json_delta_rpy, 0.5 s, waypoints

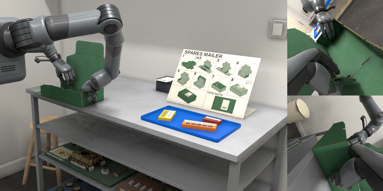R 510 -85 830, 59 24 -77, -12 97 21, 4, tips 15 35 123, 24 55 124, 6 57 124, -14 59 121. L 537 158 861, 23 0 -97, -6 100 -1, 14, tips 17 -30 123, 25 -62 124, 6 -58 125, -14 -59 122. Base. Camera -569 -1278 1307, 75 60 -28, 63 -78 2

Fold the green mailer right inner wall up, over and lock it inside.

{"right": {"position": {"x": 0.4, "y": -0.4, "z": -0.8}, "rotation": {"roll": 0.1, "pitch": -0.5, "yaw": 0.0}, "grip": 0.00, "thumb": {"thumb_x": 3.0, "thumb_y": 24.1, "thumb_z": -10.0}, "index": {"index_x": -1.0, "index_y": -12.3, "index_z": -5.3}, "middle": {"middle_x": 0.0, "middle_y": -6.9, "middle_z": -3.0}, "ring": {"ring_x": 0.1, "ring_y": -3.9, "ring_z": -0.9}}, "left": {"position": {"x": 0.5, "y": -5.9, "z": -0.4}, "grip": 0.08, "thumb": {"thumb_x": 0.0, "thumb_y": 0.4, "thumb_z": 0.0}, "index": {"index_x": -0.3, "index_y": 7.6, "index_z": 0.1}, "middle": {"middle_x": 0.0, "middle_y": 6.0, "middle_z": 0.0}, "ring": {"ring_x": -0.2, "ring_y": -1.8, "ring_z": -1.3}}}
